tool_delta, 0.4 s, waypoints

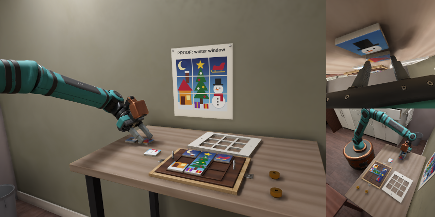R -91 303 912, 64 63 -43, 55 0 83, 47. Camera 326, -1 20 98, 100 6 0

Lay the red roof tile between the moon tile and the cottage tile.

R432482493499500499494
